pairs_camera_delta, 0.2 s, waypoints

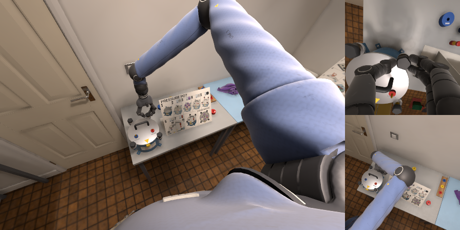R -188 -8 957, -1 63 78, 84 -42 35, 29, tips 0 -26 176, 15 25 178, -15 25 178. Base. Head -19 50. Camera 906, 0 -63 -77

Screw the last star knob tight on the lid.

position x=+0 y=+1 z=+0 rotation rx=-0.1 ry=+5.8 rz=+7.2 grip=-17 thumb thumb_x=+0 thumb_y=+7 thumb_z=-2 index index_x=+0 index_y=-6 index_z=-1 middle middle_x=+0 middle_y=-7 middle_z=-1 | base forward=+0 left=+0 turn_left=+0.0 | head pan=+1.0 tilt=-0.1
